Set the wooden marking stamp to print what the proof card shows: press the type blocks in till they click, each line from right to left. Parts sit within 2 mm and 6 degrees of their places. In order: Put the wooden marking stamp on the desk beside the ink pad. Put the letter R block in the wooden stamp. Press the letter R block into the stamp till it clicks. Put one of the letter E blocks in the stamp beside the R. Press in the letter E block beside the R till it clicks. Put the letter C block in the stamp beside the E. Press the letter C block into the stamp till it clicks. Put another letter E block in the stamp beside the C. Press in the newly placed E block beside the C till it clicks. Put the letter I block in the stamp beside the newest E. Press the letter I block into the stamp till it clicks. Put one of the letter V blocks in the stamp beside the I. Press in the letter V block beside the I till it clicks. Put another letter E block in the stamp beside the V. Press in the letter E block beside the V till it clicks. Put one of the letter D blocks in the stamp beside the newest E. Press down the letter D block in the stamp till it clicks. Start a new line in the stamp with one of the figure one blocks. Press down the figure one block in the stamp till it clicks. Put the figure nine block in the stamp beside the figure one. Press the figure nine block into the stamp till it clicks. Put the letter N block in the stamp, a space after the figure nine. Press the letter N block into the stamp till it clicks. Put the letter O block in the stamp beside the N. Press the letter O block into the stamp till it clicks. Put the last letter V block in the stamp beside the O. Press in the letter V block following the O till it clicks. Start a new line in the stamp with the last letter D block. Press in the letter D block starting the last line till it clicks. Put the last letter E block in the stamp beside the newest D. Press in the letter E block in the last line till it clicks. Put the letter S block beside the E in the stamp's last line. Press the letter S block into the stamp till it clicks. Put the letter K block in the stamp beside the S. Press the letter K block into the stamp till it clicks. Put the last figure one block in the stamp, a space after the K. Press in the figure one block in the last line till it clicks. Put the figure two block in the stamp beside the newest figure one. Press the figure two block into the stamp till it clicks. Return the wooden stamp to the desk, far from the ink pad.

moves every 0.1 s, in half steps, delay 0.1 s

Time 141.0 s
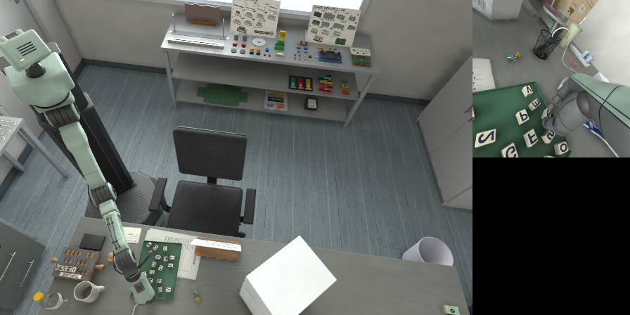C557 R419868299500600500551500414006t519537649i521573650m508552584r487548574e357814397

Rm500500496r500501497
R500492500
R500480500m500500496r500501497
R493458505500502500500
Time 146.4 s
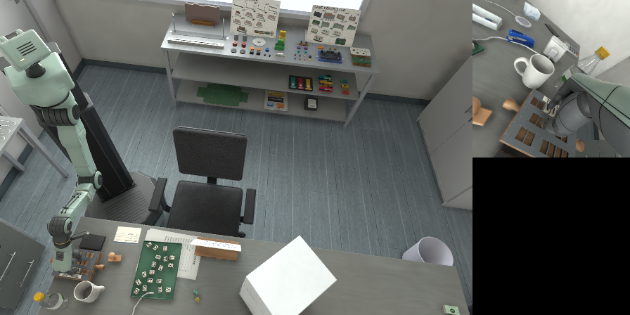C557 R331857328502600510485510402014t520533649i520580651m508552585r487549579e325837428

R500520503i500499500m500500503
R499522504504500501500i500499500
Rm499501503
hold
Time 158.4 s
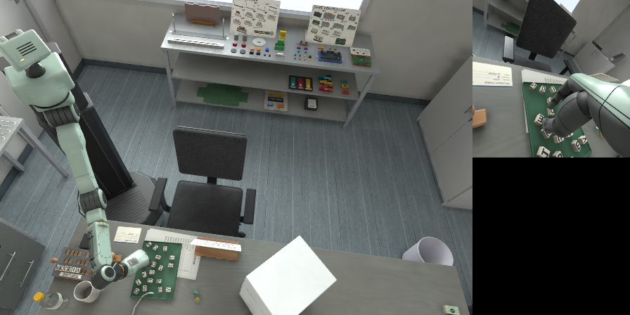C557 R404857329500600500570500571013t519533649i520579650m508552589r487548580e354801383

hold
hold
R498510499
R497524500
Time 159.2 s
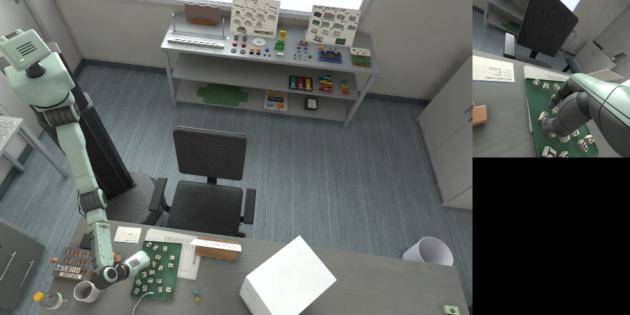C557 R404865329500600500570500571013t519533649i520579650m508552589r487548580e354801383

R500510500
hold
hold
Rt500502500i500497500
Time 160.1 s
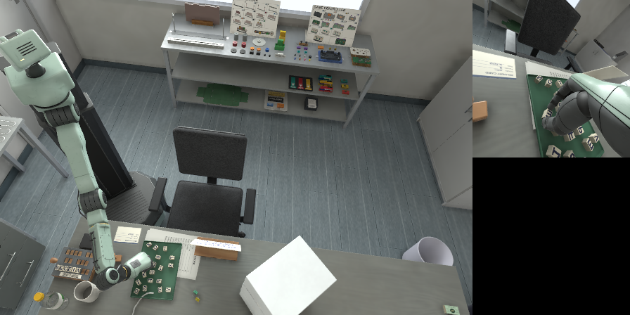C557 R404867329499600500570501571008t519536649i521574651m508552589r487548580e354800382

Rt501512496i502488495m500500496r500500496
Rt501514496
Ri502488496m500500496r500500496
Ri502488497m500500496r500500497
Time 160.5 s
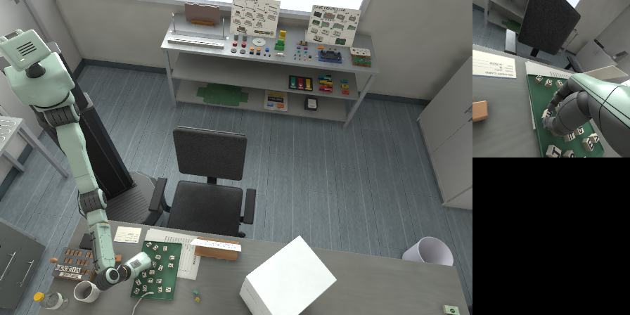C557 R404867329499600500570501571006t519537648i521573650m508552586r487548576e354800382

Rt502513497m500500496r500500497
Rm500500496r500501497
R500498500
R500492500498500499500m500500496r500501497
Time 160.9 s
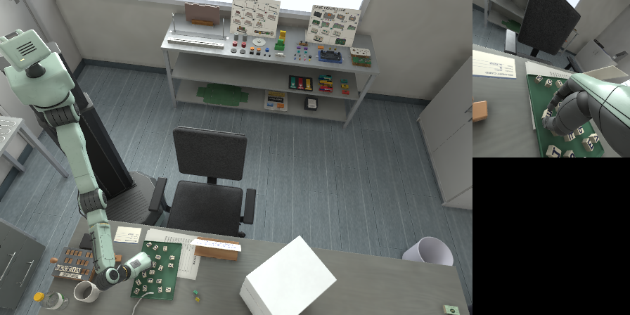C557 R404867329499600500570501571006t519537649i522573650m508552581r487549572e354800382

R499484502497500495500
R496476502490502490500m500501497r500501497
R493474502486504486500
R492470504483506483500
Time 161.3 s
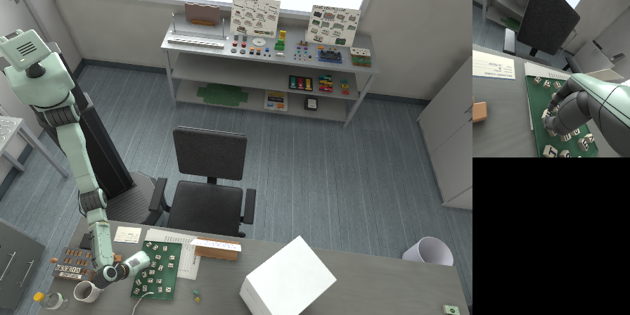C557 R404863329505600494571501570007t519537649i522573650m508553577r487550569e350808388

R486466504483510483500i501488496m500501499r500501499
R482466503483514483500
R480466502483518483500
R474464500481526485500
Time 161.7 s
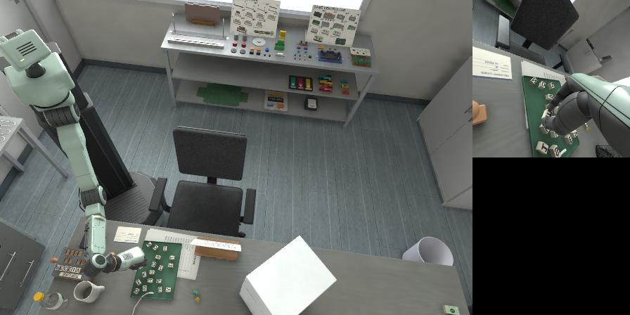C557 R401856329516597480577501564007t519537649i521572650m508554576r487551567e343819397

R466462501483534489500
R462462500485542490500
R453464498485552493500
R444466496488562496500
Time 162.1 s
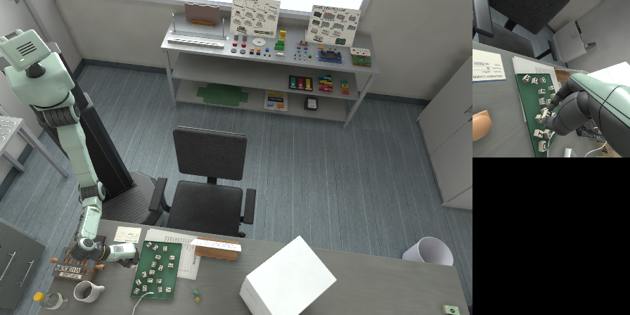C557 R394847328516592463592500540007t519537649i521572650m508554576r487551567e336828410

R440472495491568498500
R440478495493570499500
R441484494494570501500
R441488491497570500500
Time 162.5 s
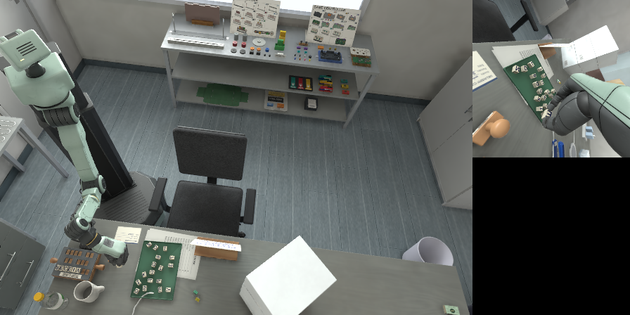C557 R380841327496589455599500490007t519537649i521572650m508554576r487551567e332834422

R439492490499570502500
R439496490500570503500
R440502488503570500500
R439506487504570498500
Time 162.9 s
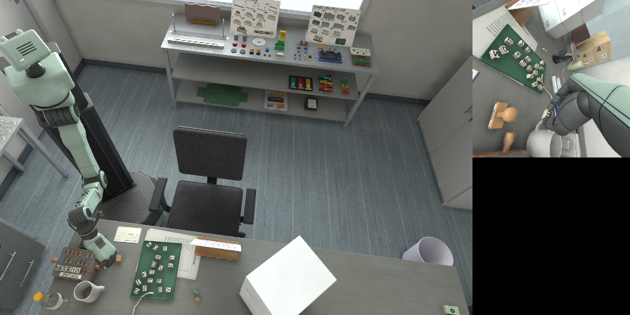C557 R365840325473589463581500441007t519537649i521572650m508554576r487551567e332836427

R436510487504570495500t503514496i502489497
R436512487505568494500
R436518487507568488500
R434524486507566482500
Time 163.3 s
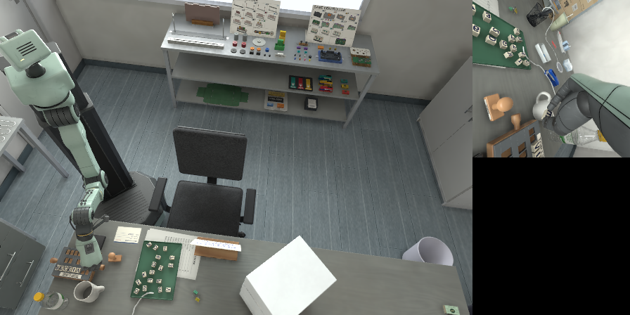C557 R351842323465592484541500409007t520537649i521573650m508554576r487551567e333835426

R436530487506562474500
R441536491503556467500
R451538494502544466500
R464538497499532466500
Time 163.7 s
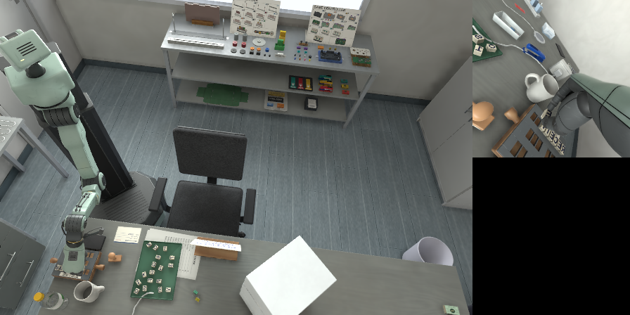C557 R338849322483599500497500400007t520537649i521573650m508554576r487551567e329835425

R476532498497520475500
R487526500497508488500
R497516500498502496500
R500504500498500499500
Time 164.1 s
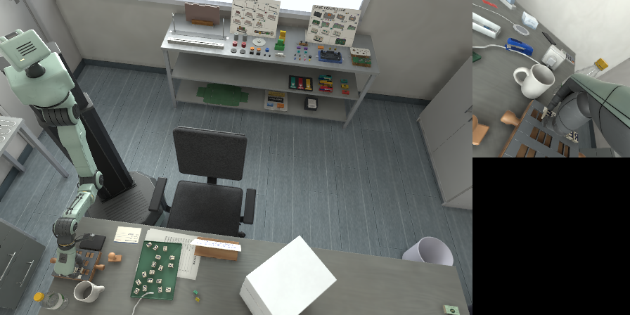C557 R335856321499600500485500401007t520537649i521573650m508554576r487551567e326837428

hold
R500500500
hold
hold
R503504500
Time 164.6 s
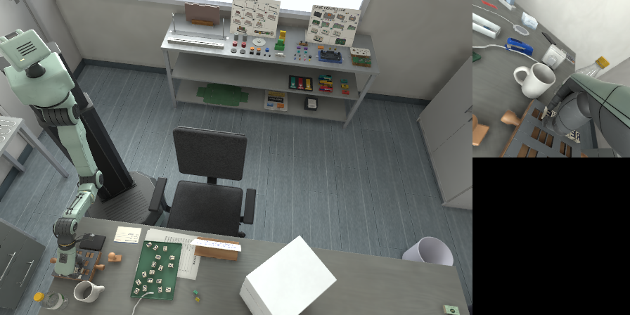C557 R335856321500600500485500401007t520537649i521573650m508554576r487551567e326837429

R506510499
R504516498
R501518498
R500514500
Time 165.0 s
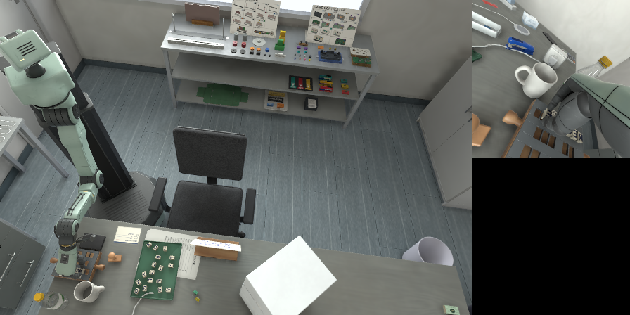C557 R335858321499600500485500401007t520537649i521573650m508554576r487551567e326837429

R499508502
hold
hold
hold
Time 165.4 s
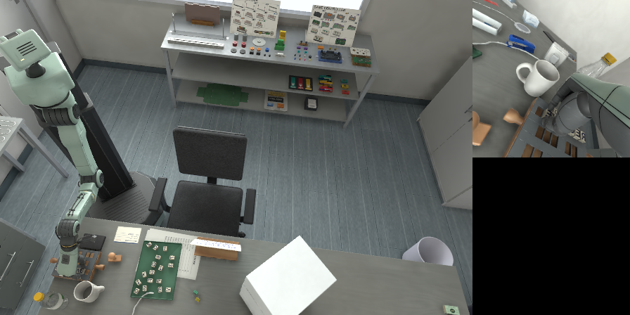C557 R335860321499600500485500401007t520537648i521573650m508554576r487551567e326837430

hold
R500500500t501506498i501494498
Rt499500500i500499500
Rt500499500i500501500
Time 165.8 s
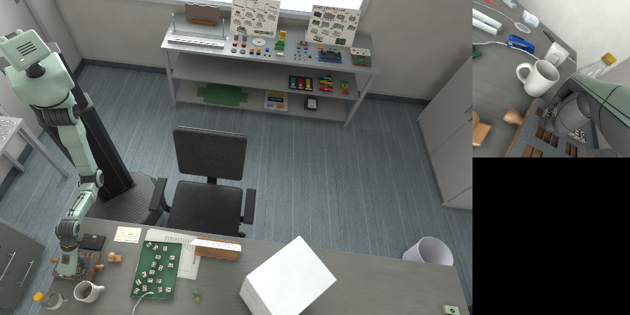C557 R335860321499600500485500401008t520536649i521574650m508554576r487551567e326837430

hold
R500498500t501500500i500501500
R500496500t501499500i500501500
R500488500t500496500i499504500
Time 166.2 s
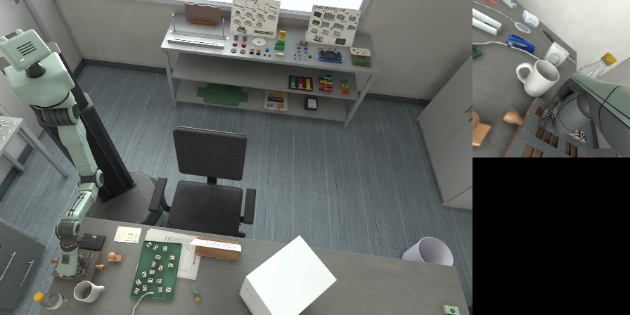C557 R335860321499600500485500401010t521535649i521576651m508554576r487551567e326837430

R500482500t500496500
R500480503504500498500t499498500i499504500m500500502r500498504
R502482507508500499500i500501500m500498508r500497507
R503490515512500497500i500500499m500499505r500497508
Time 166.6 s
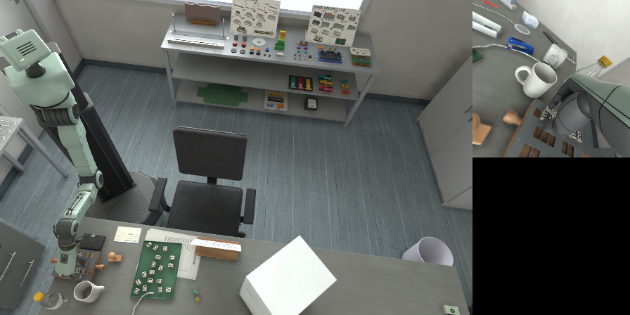C557 R335856322500600503485503401015t520532649i520580651m508553578r487549571e326836427

R502498522514500498500t500501500m500499508r500499507
R501504521510500498500m499501505r500500505
R502508517
R500512510503500500500m500500503r500500502
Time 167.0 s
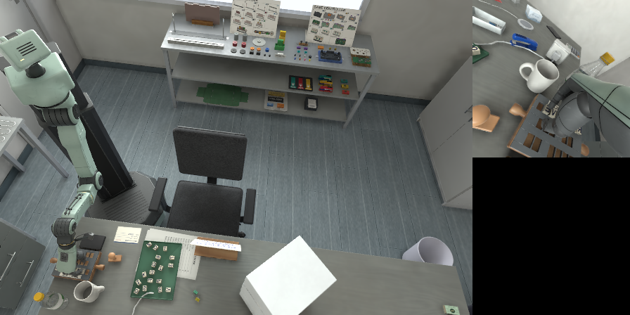C557 R336856327502600509485510402014t520533649i521579650m508553586r487548578e326836427

R500514503504500501500m500499503
R499516502504500501500m500500502
R500518503504500501500m500500502
Ri499501501
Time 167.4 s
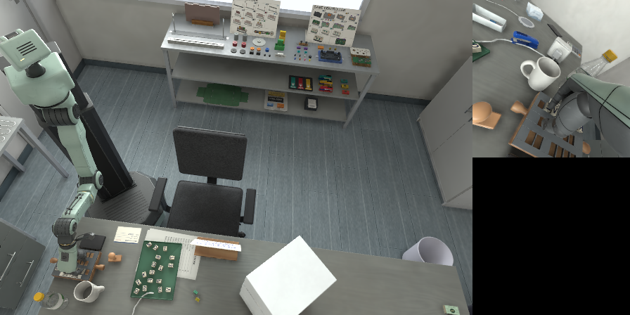C557 R336857327501599510485510402013t520533649i521578649m508552589r487548580e326836427

R501518506
Ri499502501
hold
R499516504
R500506503503500500500i499503501
R500496503500500500500
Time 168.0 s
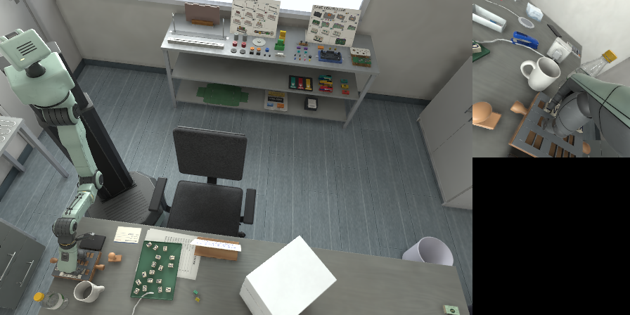C557 R336857327502599510485510402013t520533649i520578650m508552590r487548580e326836428

R500484500
R503470500
R516448505500502500500i500499500
R536434513498506499500
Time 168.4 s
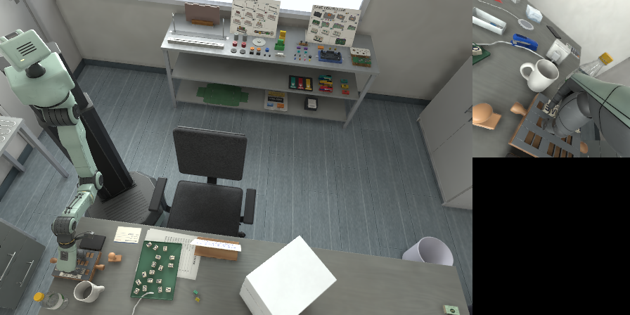C557 R336854327502600510485510402015t520533649i520581651m508552590r487548580e327836426

R565434521498510496500
R587442529497514495500
R601458535497516495500
R606474537495516493500
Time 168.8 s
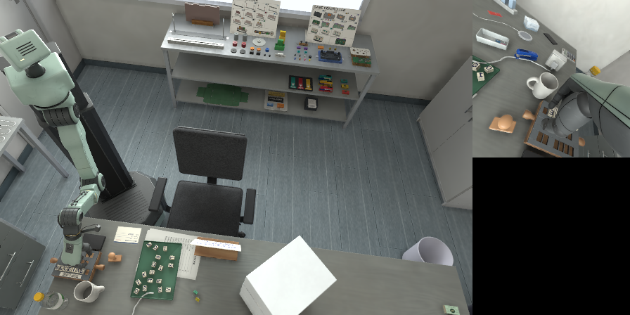C557 R352839332505600506476507403014t520533649i520580651m508552590r487548580e334834423

R611488538495516493500
R610498539495518493500
R608506538495518493500
R608514538495516493500
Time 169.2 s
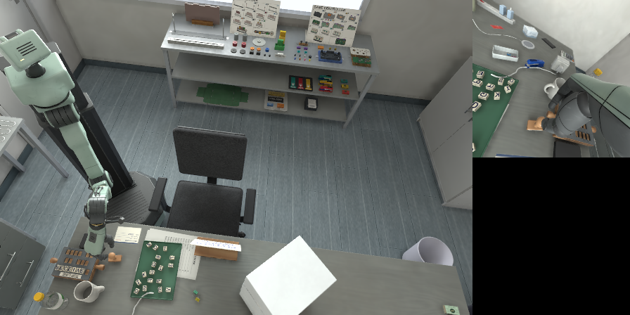C557 R376837341510600501463504407014t520533649i520580651m508552590r487548580e344834427

R608524538494516495500
R605534535494516495500
R596544534494516495500
R587552532495514493500
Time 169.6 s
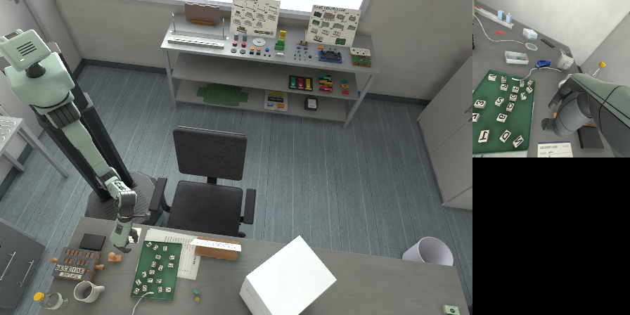C557 R400843348513599494452501412014t520533649i520580651m508552590r487548580e352833431

R566554523497510495500
R544552515497506497500
R522540508
R507526503
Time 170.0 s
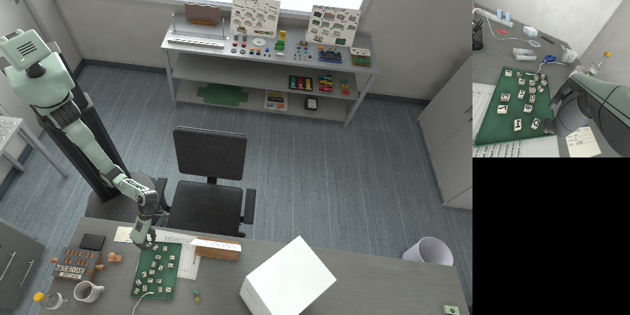C557 R413854353514599490446499416014t520533649i520580651m508552590r487548580e354833434

R502512501
hold
hold
R500500500
hold
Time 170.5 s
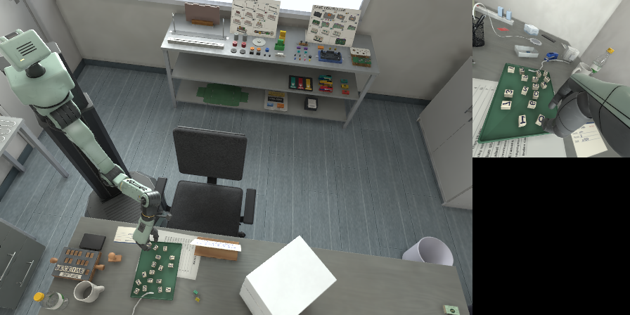C557 R413857353515598490446500416014t520533649i520580651m508552590r487548580e354833435

hold
R503510497500502500500
R507522495
R507536495
R505546497
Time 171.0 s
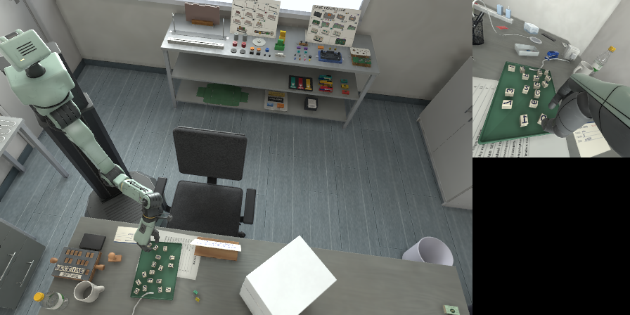C557 R414861352515598490445500416014t520533649i520580651m508552590r487548580e354833435

R503538497
R501524498
R500512500
hold
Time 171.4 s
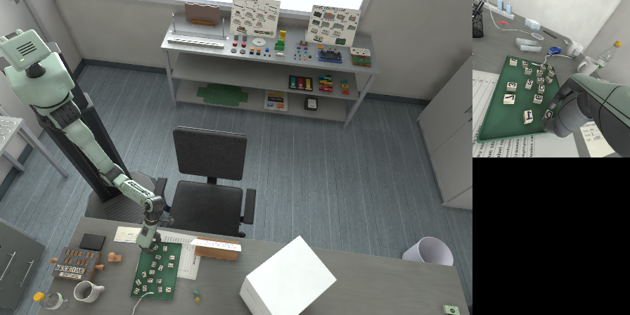C557 R415867352515598490445500416014t520533649i520580651m508552590r487548580e353834435

hold
Rt500502500i501496500
Rt500505500i501493500
Ri501493500
Rt499504500i500493500
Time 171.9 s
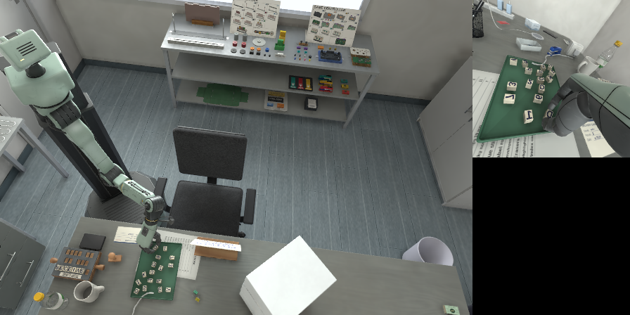C557 R415867352515598490445500416009t520536649i521575651m508552590r487548580e353834435

Rt500502499i501495498
Rt500507498i501491497m500500497r500500498
Rt501513496i502488495m500499496r500500496
Rt502514496
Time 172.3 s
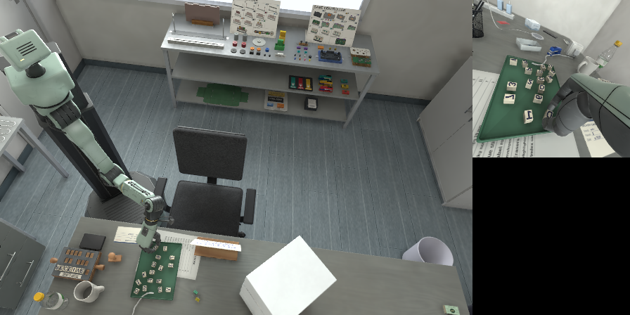C557 R415867352515598490445500416007t519536649i521572650m508552587r487548578e353834435

Rt502514496i502488496m500500496r500500496
Rm500500496r500500497
R500498500m500500496r500500497
R500486500m500500496r500501497
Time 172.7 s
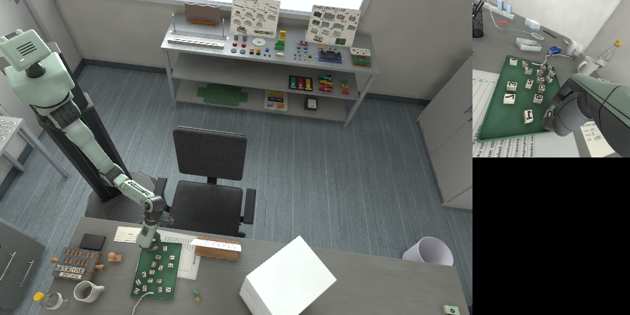C557 R415867352515598490445500416006t520537648i521573650m508552583r487548573e353834435

R496470499
R487444494501498498500m500500496r500501497
R473422489500496500500
R451414478500492500500m500501497r500501497
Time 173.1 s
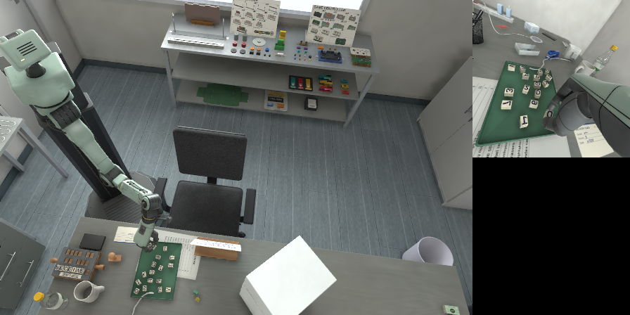C557 R412856351515598490447500416006t520537648i521573650m508552578r487549570e353833434

R427420470500488500500
R409436463500486500500
R399452457500484500500m500501499r500502499
R393466455500484500500
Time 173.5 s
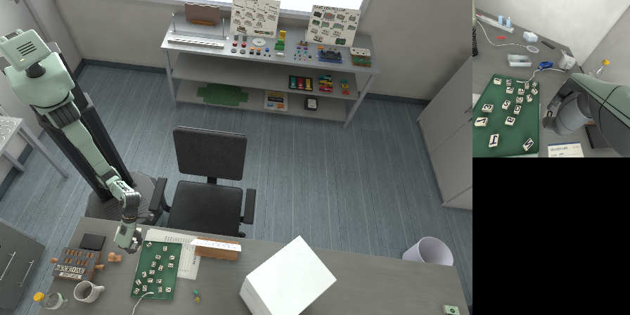C557 R393841343517598492456500410007t520537648i521573650m508554576r487551568e347834430

R391478454499484502500
R390490455499482502500
R388502454500482500500
R390512455500484500500
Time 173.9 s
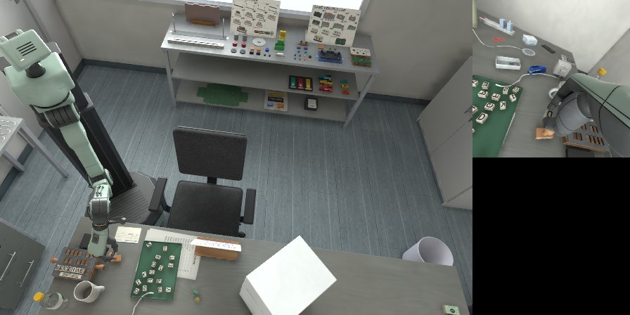C557 R372839334518598495467501406007t520537648i521573650m508554576r487552567e339835428

R393524455499484502500
R399538457499484502500
R408550462499486502500
R430556472499490502500
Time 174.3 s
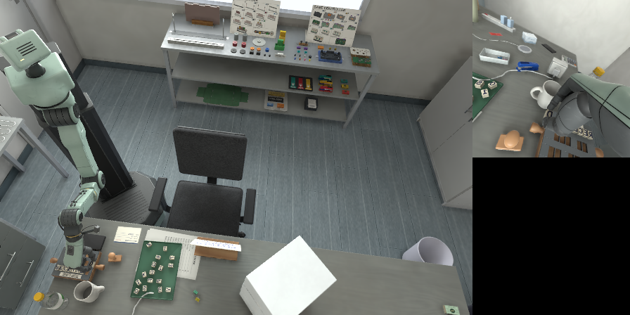C557 R346846324518598497481501402007t520537648i521573650m508554576r487552567e327836428

R454556481497494500500
R476544491
R491530498500500500500
R500514500
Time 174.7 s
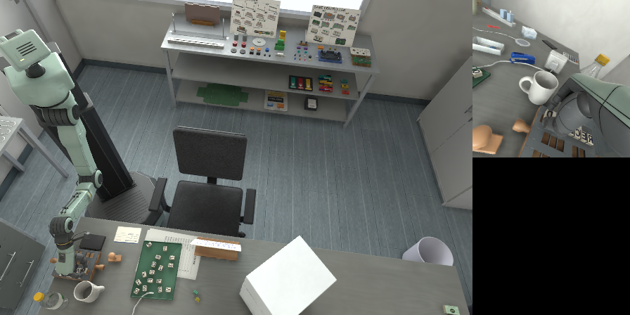C557 R340856321518598497484501401007t520537648i521573650m508554576r487552567e325837430

R501504498
R500500500499500502500
hold
hold
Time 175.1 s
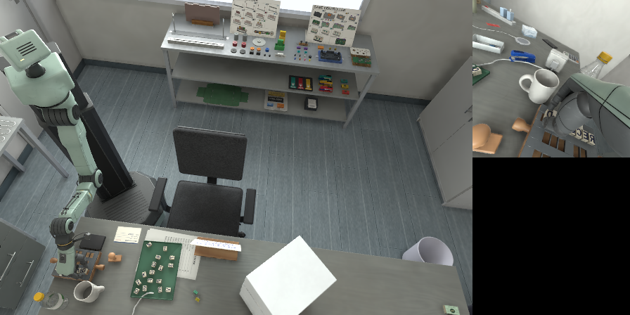C557 R339856321518598497484500401007t520537648i521573650m508554576r487552567e325837431

hold
R503504497500498500500
R505508497t503513497i502488497
R504512498
R501516498
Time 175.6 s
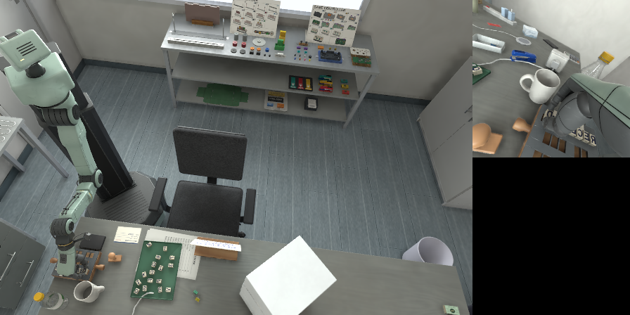C557 R340858320518598497485500401007t520537648i521573650m508554576r487552567e325837431

R500514500
R500508500
R500506500
hold
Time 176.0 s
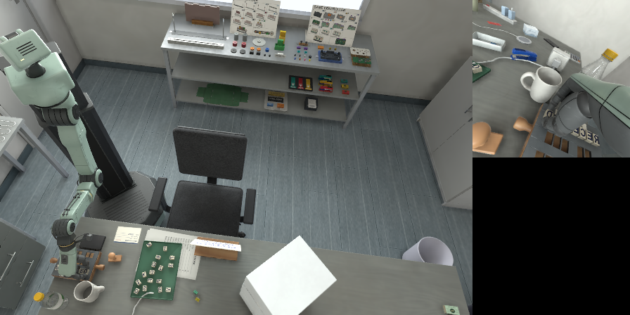C557 R340860320518598497485500401007t521537649i522573650m508554576r487552567e325838432

hold
hold
hold
R500500500t501507498i501494498
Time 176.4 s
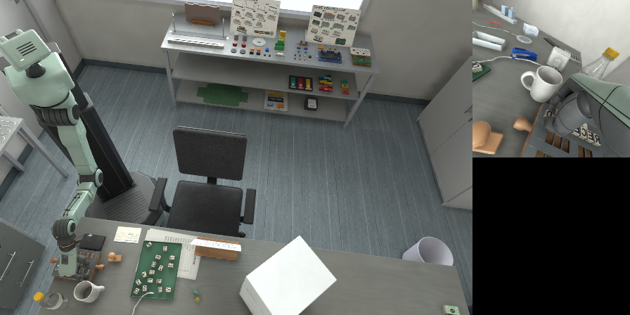C557 R340860320518598497485500401007t521537649i521573650m508554576r487552567e325838432

Rt500499500i500499500
Ri500501500
hold
R500498500t500499500i500501500
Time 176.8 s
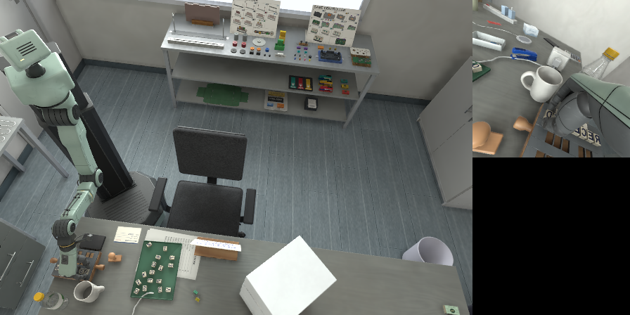C557 R340860320518598497485500401010t520535649i521574651m508554576r487552567e325838432

R500494500i500501500
R500488500t500496500i499504500
R500482500
R503480503505498507500t500498500i499504500m500500502r500498504
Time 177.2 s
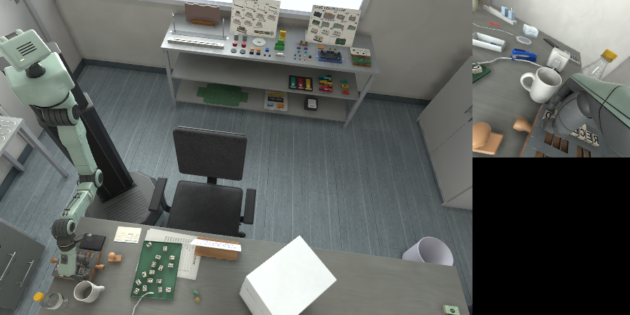C557 R340858320518598497485500401015t520532649i521578651m508554576r487552567e325837431

R505480507510498513500t500501500m500501505r500498506
R506488515515500520500m500499506r500499506
R507498523518500522500t499501500m500498509r500499507
R508504522513498516500r500499506
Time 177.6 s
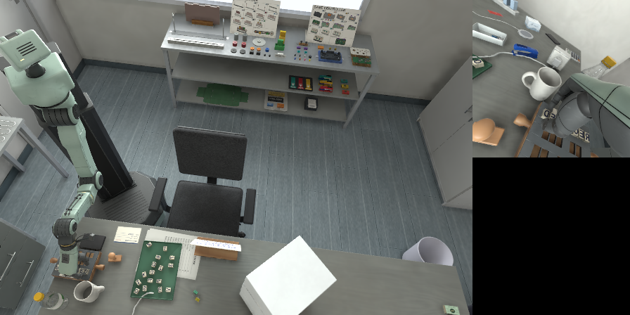C557 R341855324505600507485508401015t520532649i520580651m508553583r487550574e327836426

R505508517m499501504r500498505
R500512510504500501500m499500503
R499516504504500501500m500500503
R499516502504500501500m500500502
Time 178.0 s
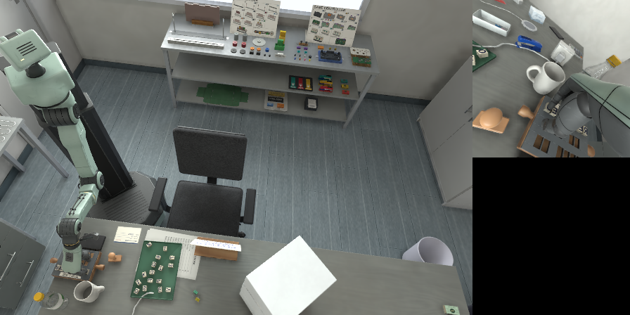C557 R341857326502599510485510402014t519532649i521579650m508552588r487548579e328836426

R500520503i499500500m500500501
hold
Ri500501500
hold
